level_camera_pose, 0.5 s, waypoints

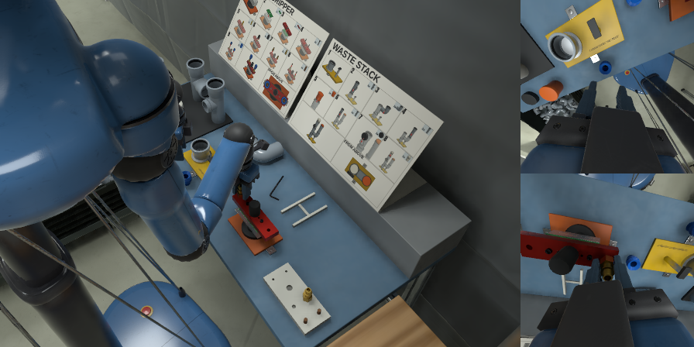R -57 1090 845, 0 100 0, -82 0 57, 26. L -241 1043 961, 0 100 0, -2 0 -100, 39. Base. Camera 1204, 0 77 64, 100 0 0
R486773461500600500418500557026 L440761490500600500498500400039 B500500500

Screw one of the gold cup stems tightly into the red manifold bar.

R486773461500600500521500598000
